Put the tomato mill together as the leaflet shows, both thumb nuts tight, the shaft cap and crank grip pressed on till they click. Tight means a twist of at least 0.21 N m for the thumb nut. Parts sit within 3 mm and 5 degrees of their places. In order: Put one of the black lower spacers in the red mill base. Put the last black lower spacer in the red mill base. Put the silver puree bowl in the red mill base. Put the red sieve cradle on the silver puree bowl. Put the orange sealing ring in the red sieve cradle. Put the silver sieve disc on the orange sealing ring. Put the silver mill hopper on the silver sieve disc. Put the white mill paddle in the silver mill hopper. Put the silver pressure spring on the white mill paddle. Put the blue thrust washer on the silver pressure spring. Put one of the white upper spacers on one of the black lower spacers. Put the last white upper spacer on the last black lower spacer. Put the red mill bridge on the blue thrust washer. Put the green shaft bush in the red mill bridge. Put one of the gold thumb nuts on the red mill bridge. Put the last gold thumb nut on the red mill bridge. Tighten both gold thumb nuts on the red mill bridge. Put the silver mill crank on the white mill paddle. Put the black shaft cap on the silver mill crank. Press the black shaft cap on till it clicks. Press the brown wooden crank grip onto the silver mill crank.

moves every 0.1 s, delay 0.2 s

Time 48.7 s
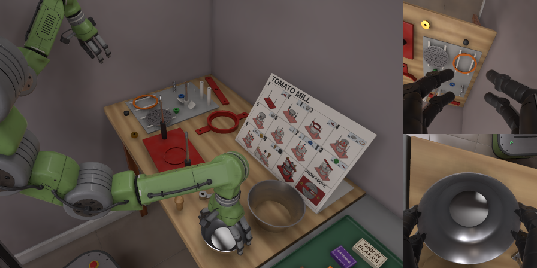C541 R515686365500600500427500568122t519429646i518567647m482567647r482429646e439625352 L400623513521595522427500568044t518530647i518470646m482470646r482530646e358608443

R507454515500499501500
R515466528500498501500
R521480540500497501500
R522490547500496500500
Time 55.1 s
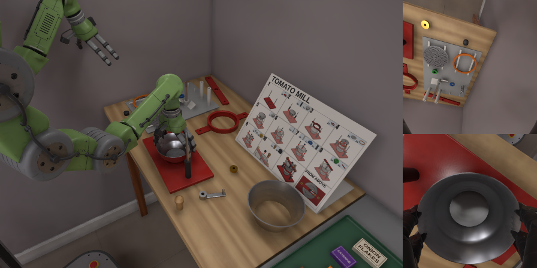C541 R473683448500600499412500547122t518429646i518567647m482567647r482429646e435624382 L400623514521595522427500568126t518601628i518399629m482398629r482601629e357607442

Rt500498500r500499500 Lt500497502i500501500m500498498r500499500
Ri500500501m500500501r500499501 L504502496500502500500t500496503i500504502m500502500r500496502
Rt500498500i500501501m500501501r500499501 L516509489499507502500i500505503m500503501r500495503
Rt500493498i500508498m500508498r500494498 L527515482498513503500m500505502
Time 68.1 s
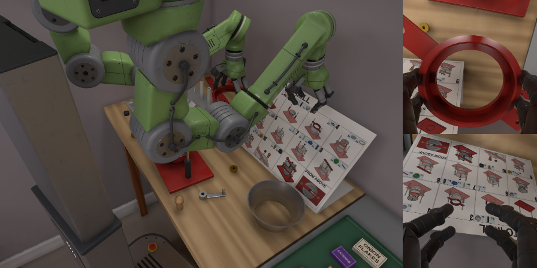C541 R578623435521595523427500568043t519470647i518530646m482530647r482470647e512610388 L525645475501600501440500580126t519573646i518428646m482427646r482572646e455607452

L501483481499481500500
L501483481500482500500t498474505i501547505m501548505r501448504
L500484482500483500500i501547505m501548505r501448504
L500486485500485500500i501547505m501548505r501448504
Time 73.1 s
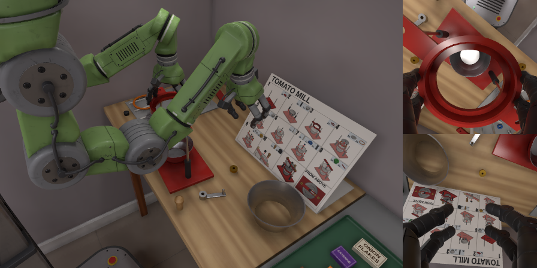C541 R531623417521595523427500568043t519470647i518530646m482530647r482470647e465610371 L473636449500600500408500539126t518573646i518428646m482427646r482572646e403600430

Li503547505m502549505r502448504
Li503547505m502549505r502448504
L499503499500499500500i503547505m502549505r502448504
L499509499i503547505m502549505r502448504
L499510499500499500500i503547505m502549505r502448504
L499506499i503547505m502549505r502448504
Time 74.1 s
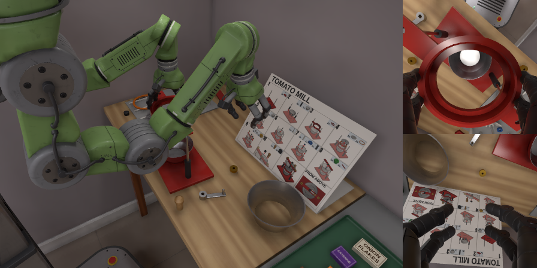C541 R531623417521595523427500568043t519470647i518530646m482530647r482470647e465610371 L474640448500600500408500538126t518573646i518428646m482427646r482572646e403603430

L498501500i503547505m503549505r502448504
Li503547505m503549505r502448504
L499500499i503547505m503549505r502448504
Li503547505m503549505r502448504
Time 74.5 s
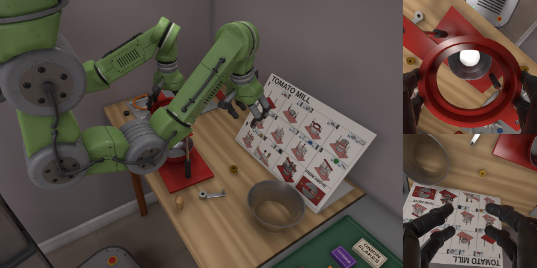C541 R531623417521595523427500568043t519470647i518530646m482530647r482470647e465610371 L473641449500600500408500538126t518573646i518428646m482427646r482572646e403604430

Li503547505m503549505r502448504
L498500500i503547505m503549505r502448504
L498503500i503547505m503549505r502448504
L498505500i503547505m503549505r502448504
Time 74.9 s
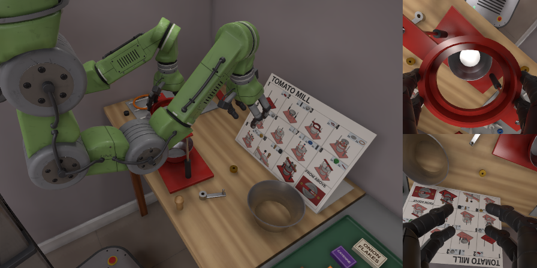C541 R531623417521595523427500568043t519470647i518530646m482530647r482470647e465610371 L474641448500600500408500538126t518573646i518428646m482427646r482572646e403604430

L498505500i503547505m503549505r502448504
L498505500i503547505m503549505r502448504
L499506500i503547505m503549505r502448504
L499506500i503547505m503549505r502448504
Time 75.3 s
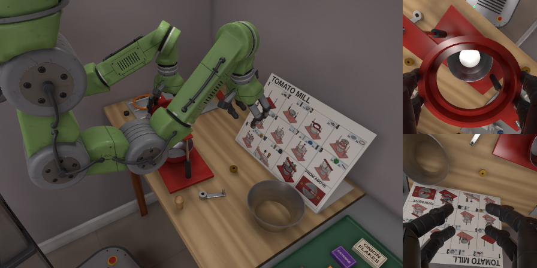C541 R531623417521595523427500568043t519470647i518530646m482530647r482470647e465610371 L473644448500600500408500538126t518573646i518428646m482427646r482572646e403606430

L498506500i503546505m503549505r502448504
Li503546505m503549505r502448504
Li503547505m503549505r502448504
L498499499i503547505m503549505r502448504
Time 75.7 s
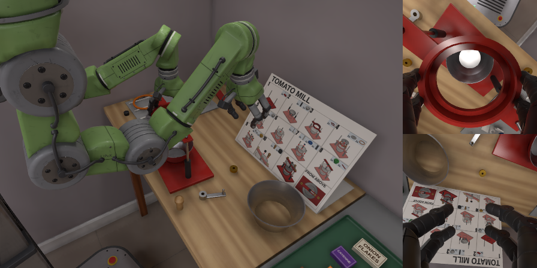C541 R531623417521595523427500568043t519470647i518530646m482530647r482470647e465610371 L473647449500600500408500538126t518573646i518428646m482427646r482572646e402608430

Li503547505m503549505r502448504
Li503547505m503549505r502448504
Li503547505m503549505r502448504
L498502500i503547505m503549505r502448504
L498513500i503547505m503549505r502448504
L499525500i503546505m503549505r502448504
L499531500i503546505m503549505r502448504
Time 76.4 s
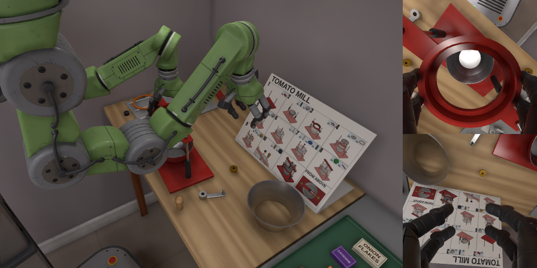C541 R531623417521595523427500568043t519470647i518530646m482530647r482470647e465610371 L473647448500600500407500538126t518573646i518428646m482427646r482572646e402609430

L498532500i503546505m503549505r502448504
L498531500i503547505m503549505r502448504
L498528500i503547505m503549505r502448504
L498521500i503546505m503549505r502448504
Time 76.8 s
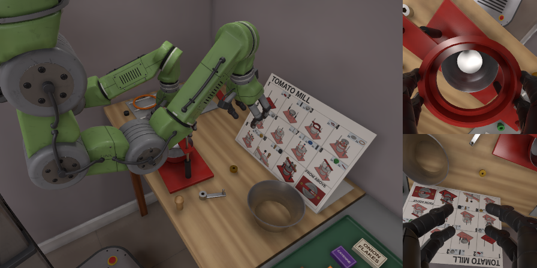C541 R531623417521595523427500568043t519470647i518530646m482530647r482470647e465610371 L473660448500600500408499538126t518573646i518428646m482427646r482572646e401616430

L498514499i503546505m503549505r503448504
L499509499i503546505m503549505r503448504
L499506500t498475505i503547505m503549505r503448504
L498502500i503547505m503549505r503448504
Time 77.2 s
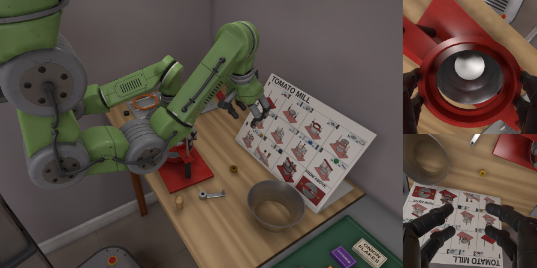C541 R531623417521595523427500568043t519470647i518530646m482530647r482470647e465610371 L473669448500600500407500538126t518573646i518428646m482427646r482572646e400620429

Li503547505m503549505r503448504
Li503546505m503549505r503448504
Li503547505m503549505r503448504
R498498500 Lt498483504i502533506m502535506r502463506
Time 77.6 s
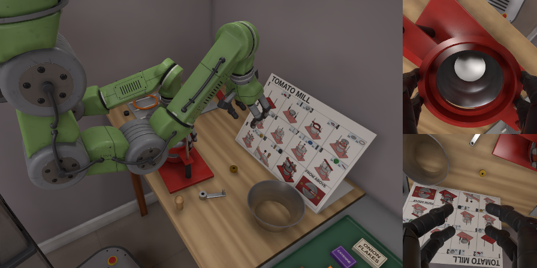C541 R531623417521595523427500568043t519470647i518530646m482530647r482470647e465610371 L473671448500600500407500538126t518573646i518428646m482427646r482572646e399621429

Lt499495501i500509503m500510503r500490503
Lt500501500i500499500m500499500r500501500
Lt500501500i500499500m500499500
Lt500501501i500499501m500499501r500501501
Lt500502500i500499500m500499500r500501500
Lt500505498i500496498m500496498r500505498
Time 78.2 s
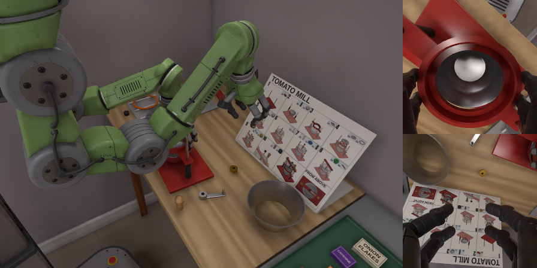C541 R531623417521595523427500568043t519470647i518530646m482530647r482470647e465610371 L473671448500600500408500538126t519576645i518424645m482423645r482576646e399621429

Lt500510493i500490493m500491493r500511493
Lt500513491i500485490m500485490r500515490
Lt500509493i500489492m500490492r500511492
Li500495496m500495496r500505496
Lt500501499
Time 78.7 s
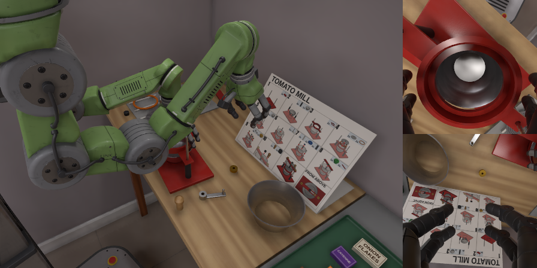C541 R531623417521595523427500568043t519470647i518530646m482530647r482470647e465610371 L473671448500600500408500538126t519588638i518413638m482412638r482587639e399621429

L499499500
hold
L499497500
L499490500
L498483500
L498482500
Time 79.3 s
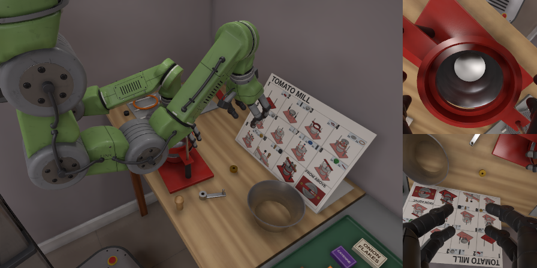C541 R531623417521595523427500568043t519470647i518530646m482530647r482470647e465610371 L473671448500600500408500538126t519590636i518410636m482410636r482590636e399621429

L499484500
L499491500
hold
hold
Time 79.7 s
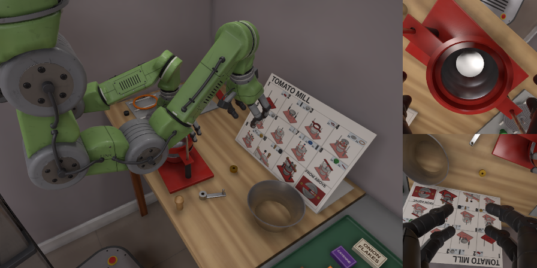C541 R531623417521595523427500568043t519470647i518530646m482530647r482470647e465610371 L473664448500600500408500538126t519590636i518410636m482410636r482590636e400619430

hold
hold
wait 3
R499500500 L496486505500498500500t500497503i500502502m500501502r500497503
L493471512500496500500t500491507i500508506m500507506r500491506
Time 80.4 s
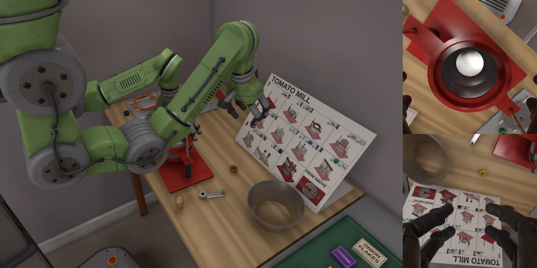C541 R531623417521595523427500568043t519470647i518530646m482530647r482470647e465610371 L473663448500600500408500538126t519590636i518410636m482410636r482590636e400618430

L490459519500494500500t500488508i500511508m500511508r500488508
L487454524500493500500t500487508i500512508m500514509r500487508
L485454528500492500500t500489505i500513506m500514506r500488505
L484458531500491501500t500492502i500513503m500514503r500487502
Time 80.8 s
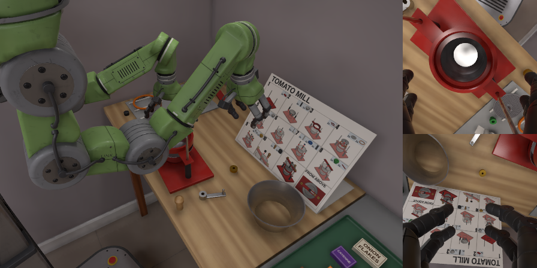C541 R531623417521595523427500568043t519470647i518530646m482530647r482470647e465610371 L471651454500600500405500532126t519580643i518418642m482417642r482581643e400614431

L481473539500488501500t500494500i500512501m500512501r500489501
L477490546500486501500i500511500m500511500r500488500
L475503549500485501500t500497500i500512500m500512500r500488500
R498499500 L476510549500486500500t500494500i500512500m500512500r500488500
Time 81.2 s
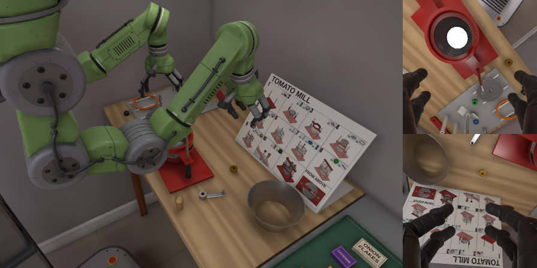C541 R531623417521595523427500568043t519470647i518530646m482530647r482470647e465610371 L464637469500600500401500517119t519569647i518434647m482435647r482565647e399602437

L478520545500487500500t500490500i500512500m500512500r500488500
L479528541501487500500t500489500i500512500m500512500r500488500
L479533539501488500500t500490500i500512500m500512500r500488500
L480533539501488500500t500491500i500512500m500512500r500488500
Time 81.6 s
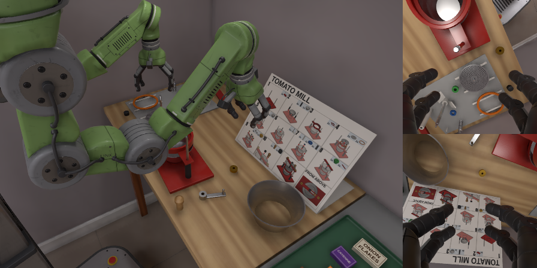C541 R531623417521595523427500568043t519470647i518530646m482530647r482470647e465610371 L454643489500600499400500497095t519560647i518449647m482449647r482550647e397606445

L480533539501488500500t500491500i500512500m500512500r500488500
L480533540501488500500t500490500i500512500m500512500r500489500
L480533540501488499500t500490500i500505500m500505500r500495500
L481533539501488499500t500490500i500505500m500504500r500496500
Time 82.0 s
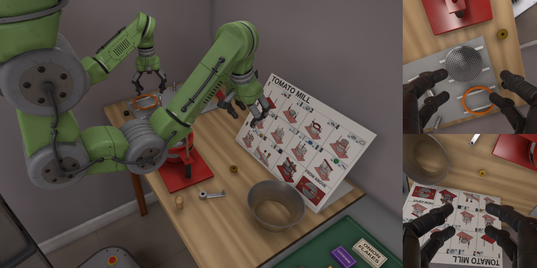C541 R531623417521595523427500568043t519470647i518530646m482530647r482470647e465610371 L446658506499600499402499479068t519548647i518463647m482464647r482536647e395615452

L481533539502488499500t500488500
L481532539502488500500t500498499i500505499m500505499r500495499
L481531537501488500500t500489497i500519495m500519495r500482495
L483529534501489499500t500496500i500500501m500501500r500501500
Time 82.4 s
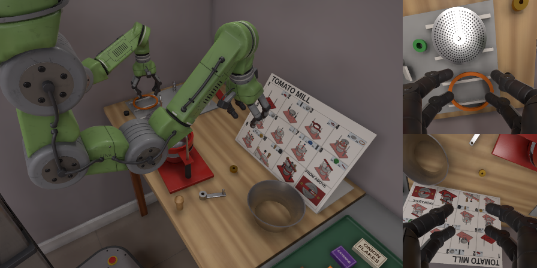C541 R531623417522595523427500568043t519470647i518530646m482530647r482470647e465610371 L438672524500600499408499462049t519534647i518469647m482469647r482531647e394618460

L487523527502491499500t500490499i500508498m500508498r500492498
L491515519502494499500t500501501i500491502m500491502r500509502
L495507509
Lm500492502
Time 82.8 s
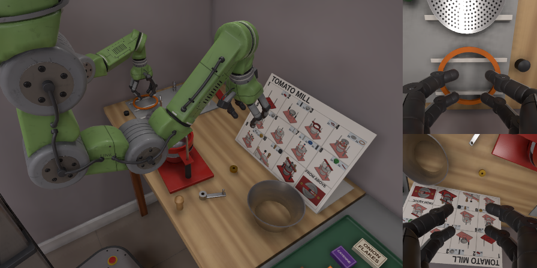C541 R531623417522595523427500568043t519470647i518530646m482530647r482470647e465610370 L431683537500600499414499448032t519527646i518478645m482478645r482522645e393614470

hold
L500499498
hold
hold
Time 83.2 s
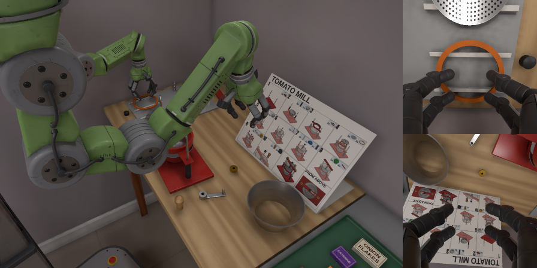C541 R531623417522595523427500568043t519470647i518530646m482530647r482470647e465610370 L431685539500600500415500447043t519530646i518471646m482470647r482530646e393614472

L500499499
L501498499
hold
hold
hold
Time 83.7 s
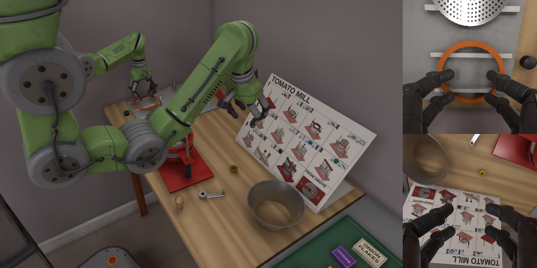C541 R531623417521595523427500568043t519470647i518530646m482530647r482470647e465610371 L431684539500600500415500447043t519530646i518471646m482470647r482530646e393614471

L499508497e501507500
L499516495
L499518496
L500513499
L499510498
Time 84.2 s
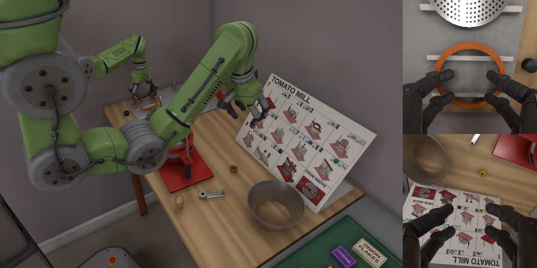C541 R531623417521595523427500568043t519470647i518530646m482530647r482470647e465610371 L431688538500600500415500447043t519530646i518471646m482470647r482530646e393616471

L499506498
L499503499
hold
hold
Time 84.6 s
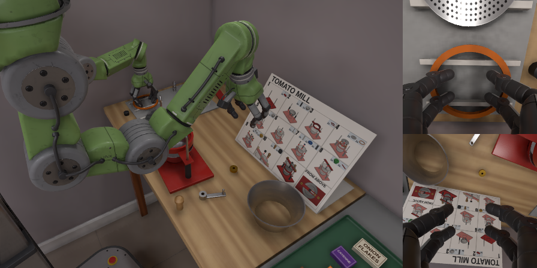C541 R531623417521595523427500568043t519470647i518530646m482530647r482470647e465610371 L431693538500600500415500448043t519530646i518471646m482470647r482530646e393616471

Lt500503500i500496500m500497500r500503500
L499499500t500509500i500491500m500490500r500509500
L499499499t500514500i500486500m500483499r500514500
Lt500517500i500483500m500479499r500517500
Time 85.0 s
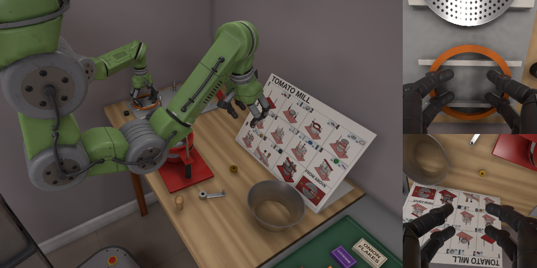C541 R531623417521595523427500568043t519470647i518530646m482530647r482470647e465610371 L431693538500600500415500447047t519532646i518469647m482469647r482531646e393616471

Li500485500m500482499r500517500
Lt500515501i500483500m500480500r500519500
Lt500517500i500480499m500478499r500521499
Lt500519500i500478499m500476499r500523499
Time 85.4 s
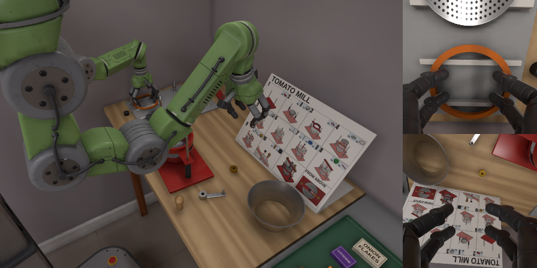C541 R531623417521595523427500568043t519470647i518530646m482530647r482470647e465610371 L431693538501600500415501448059t518539646i518463647m482462646r482537646e393616471

Lt501521499i500475498m500474498r500525498
Lt501523499i500473498m500471498r500528498
Lt501526498i500470497m500469497r500530497
Lt501528497i500468496m500466496r500532496
Lt501530497i500465496m500464496r500535496
Lt501532496i500462494m500461494r500537494
Lt502534496i500460494m500459494r500539494
Lt502536495i500458493m500457493r500541493
Lt502538494i500455492m500454491r500543492
L499501498t502540493i500453491m500452490r500546491
L501492496t502542492i500450489m500450488r500548489
L504479494t502543491i500448487m500448487r500550488
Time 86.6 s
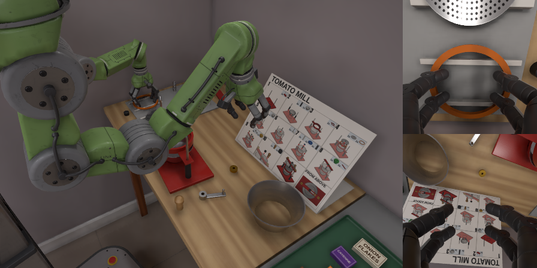C541 R531623417521595523427500568043t519470647i518530646m482530647r482470647e465610371 L431693538501600501415501448060t518539647i518463647m482462647r482538647e393616471

L514474486500503501500t503541492i500448487m500448487r500549487
L528477476500508501500t503542491i500447486m500447486r500550486
L537483467499511500500t503543491
L541484464499511500500
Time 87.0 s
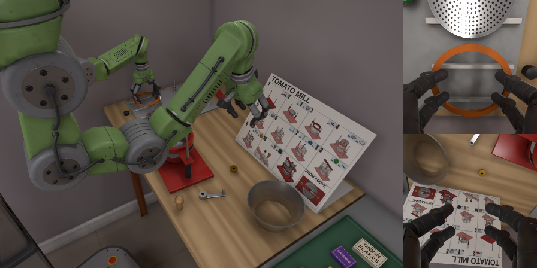C541 R531623418522595523427500568043t519470647i518530646m482530647r482470647e465610371 L435685534500600501413500450064t518542646i518462647m482462647r482541647e394617469

L540484463500510500500r500550486
L539484463500510500500t504543490
L537483463499510500500
L536483462499511500500
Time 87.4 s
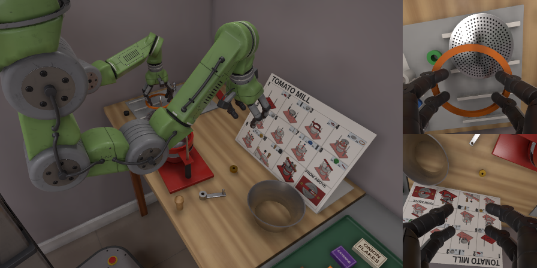C541 R531623417521595523427500568043t519470647i518530646m482530647r482470647e465610371 L453679519500600501407500464064t518543647i518463647m482463646r482541647e400618462

L534483461499511500500i500446487
L532484459499510500500t505543490m500446487
L531483458500510499500
L529483456500511499500
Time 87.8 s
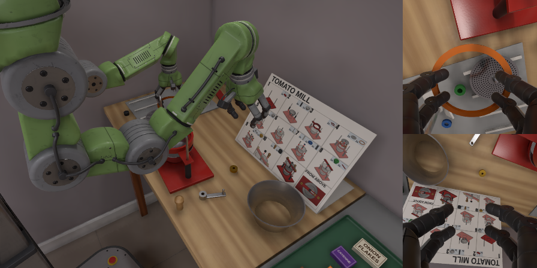C541 R531623417521595523427500568043t519470647i518530646m482530647r482470647e465610371 L468672503499600500402499480064t518543647i518463646m482463646r482541647e407616456

L526483455499511500500
L523484453499510500500
L515487451500510500500t506543490
L505491448500511500500
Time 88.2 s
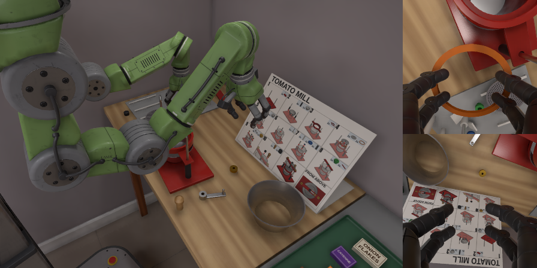C541 R531623417521595523427500568043t519470647i518530646m482530647r482470647e465610371 L481665484500600500400500495064t518543647i518463646m482463646r482541647e413615448

L494495447499511500500
L486498448499511500500
L479501455499510500500
L475503466499508500500
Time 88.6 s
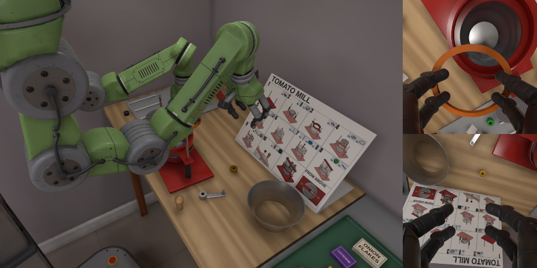C541 R531623417521595523427500568043t519470647i518530646m482530647r482470647e465610371 L483662462500600500401500511064t518543647i518463646m482463646r482541647e412617438

L478505478499506501500t507543490
L486507489
L494506496
L498503500500500500500
